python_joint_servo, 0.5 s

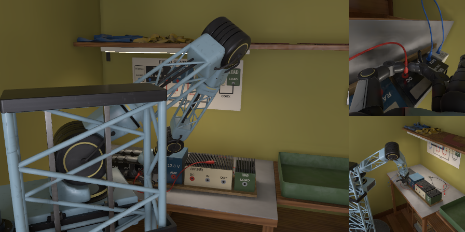R joints 92 54 45 129 37 12 -144, 505 -284 53, 57 37 -74, 47 60 65, 5, tips 0 -16 158, 30 127 155, 0 12 160, -30 127 155. Torso joints 540. Base. Camera -719 98 636, 88 -40 -24, -41 -91 1
arm.servo_j([1.612, 0.945, 0.789, 2.254, 0.637, 0.211, -2.518])
arm.gripper.move(0.005)
arm.move_thumb(0.000, -0.016, 0.158)
arm.move_index(0.030, 0.127, 0.155)
arm.move_middle(0.000, 0.012, 0.160)
arm.move_ring(-0.030, 0.127, 0.155)
torso.move(0.540)
base.move(0.000, 0.000, 0.000)

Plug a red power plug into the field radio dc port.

arm.servo_j([1.571, 0.916, 0.753, 2.226, 0.636, 0.258, -2.490])
arm.gripper.move(0.000)
arm.move_thumb(0.000, 0.001, 0.146)
arm.move_index(0.030, 0.127, 0.154)
arm.move_middle(0.000, -0.016, 0.140)
